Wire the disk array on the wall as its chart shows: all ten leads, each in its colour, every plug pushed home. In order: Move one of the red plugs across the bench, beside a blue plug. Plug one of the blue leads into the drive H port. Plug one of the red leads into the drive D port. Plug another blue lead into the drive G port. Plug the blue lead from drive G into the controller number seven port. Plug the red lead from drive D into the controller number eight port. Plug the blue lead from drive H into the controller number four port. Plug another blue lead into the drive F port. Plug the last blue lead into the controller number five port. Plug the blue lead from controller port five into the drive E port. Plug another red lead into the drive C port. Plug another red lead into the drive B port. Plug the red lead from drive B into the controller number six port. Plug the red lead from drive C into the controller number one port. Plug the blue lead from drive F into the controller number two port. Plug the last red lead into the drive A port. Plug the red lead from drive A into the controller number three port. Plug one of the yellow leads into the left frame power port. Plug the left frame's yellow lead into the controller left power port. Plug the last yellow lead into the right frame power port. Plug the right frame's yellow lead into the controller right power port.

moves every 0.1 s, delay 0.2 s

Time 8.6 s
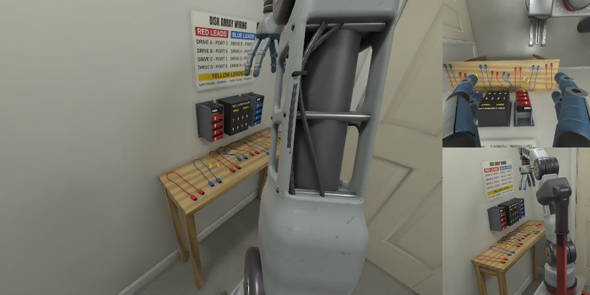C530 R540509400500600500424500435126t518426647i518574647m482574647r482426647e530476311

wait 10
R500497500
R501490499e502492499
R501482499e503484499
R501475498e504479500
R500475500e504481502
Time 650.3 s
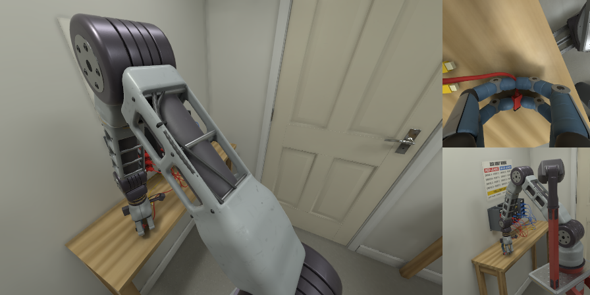C530 R427644348497600498553500415000t518494629i518504629m482514632r482488629e467500319

Rt500513490i500479484m500475482r500521487
Rt500514490m500474481r500522487
Ri500478483r500522486
Rt500515489m500473480r500523486
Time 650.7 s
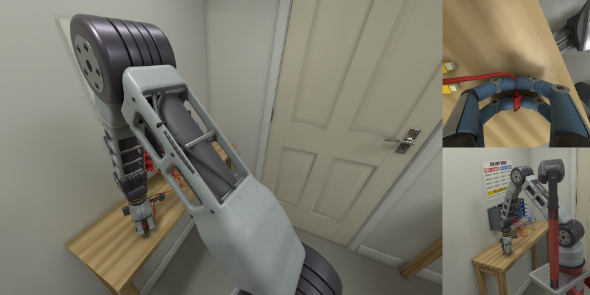C530 R427645348497600498553500415000t518494629i518504629m482514632r482488628e467500319

Ri500476482m500472479r500523485
Rt500516488i500476481m500472478r500524484
Rm500471478
hold
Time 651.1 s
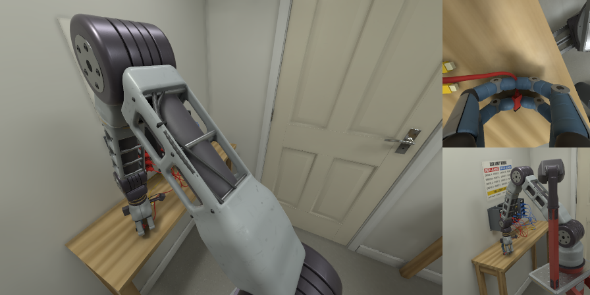C530 R427645348497600498553500415000t518494629i518504629m482514632r482489628e467500319

hold
hold
hold
Rt500512491i500481485m500476482r500519488
Rt500500497i500497495m500489492r500507496
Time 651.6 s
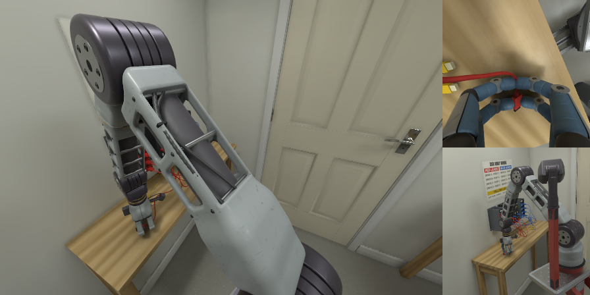C530 R427645348497600498553500415000t518494629i518504629m482514632r482489628e467500319

Rt500490502i500511501m500501498r500496502
Rt500488502i500514502m500504499r500493502
Rt500489501i500515502m500505499r500493502
Rt500495500i500508501
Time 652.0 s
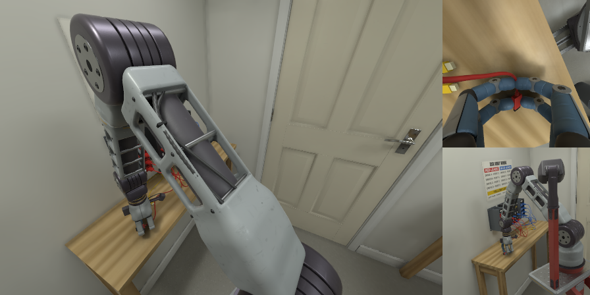C530 R427645348497600498553500415005t518488630i518509629m482514631r482487629e467500319

Rt500499500i500502500m500501500r500499501
Rt500501500i500499500
R499497500501500498500
R498493499502500497500
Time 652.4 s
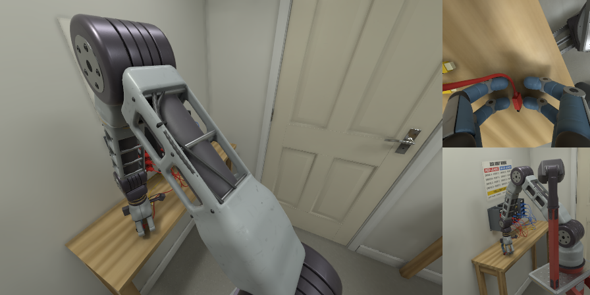C530 R427645348497600498553500415022t518481631i518519630m482518630r482482631e467500319

R492488495504500495500
R485487490504501494500
R478489486504500494500
R475493485503500495500
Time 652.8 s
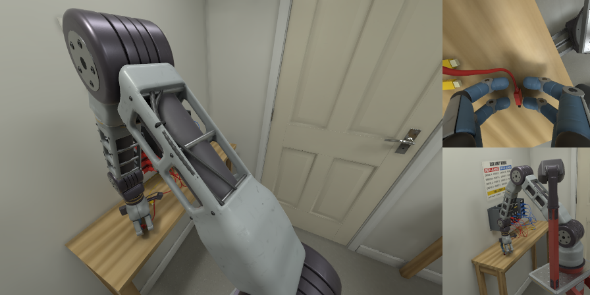C530 R425641346502600502553500415021t518482631i518518630m482518630r482482631e465499315

R478496486502500496500
R485497490501500498500
R492498495
hold
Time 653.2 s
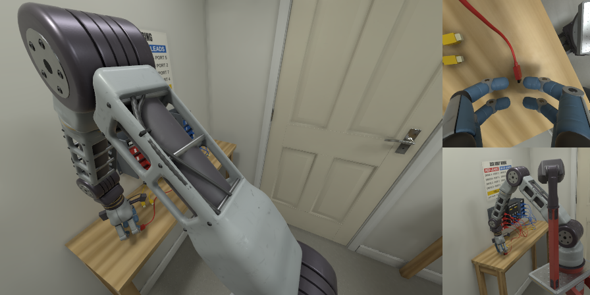C530 R416638341509599505553500415021t518482631i518518630m482518630r482482631e460500309

hold
hold
hold
R507501502503499502500t500503500i500497500m500497500r500503500
R515502504506498505500t500505500i500495500m500495500r500505500
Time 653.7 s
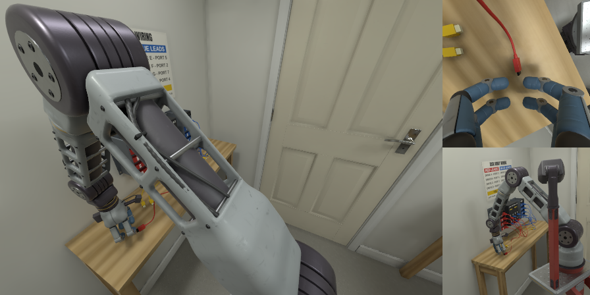C530 R415638340509599506553500415021t518482631i518518630m482518630r482482631e460500309

R524504505509497507500
R528505506511497509500t500504498i500493497m500493497r500507496
R525504505510497509500t500501500i500499500m500499500r500501499
R519503504508498507500t500503498i500494497m500494497r500507497
